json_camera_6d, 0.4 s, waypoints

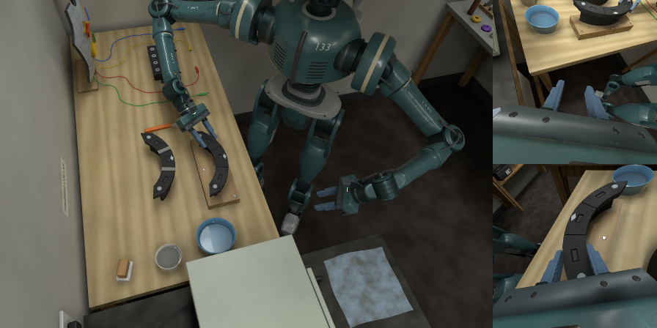R -134 -83 1337, 53 81 26, -66 59 -46, 44. L 230 114 1175, -73 24 64, 24 -78 58, 40. Base. Camera 1139, 6 -57 -82
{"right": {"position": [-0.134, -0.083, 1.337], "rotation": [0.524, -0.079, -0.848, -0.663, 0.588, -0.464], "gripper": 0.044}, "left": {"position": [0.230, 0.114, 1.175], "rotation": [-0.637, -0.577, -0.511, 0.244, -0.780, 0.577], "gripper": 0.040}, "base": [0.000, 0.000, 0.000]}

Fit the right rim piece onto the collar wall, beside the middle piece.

{"right": {"position": [-0.132, -0.097, 1.319], "rotation": [0.523, -0.084, -0.848, -0.663, 0.585, -0.467], "gripper": 0.064}, "left": {"position": [0.230, 0.114, 1.176], "rotation": [-0.635, -0.579, -0.511, 0.244, -0.778, 0.579], "gripper": 0.040}, "base": [0.000, 0.000, 0.000]}
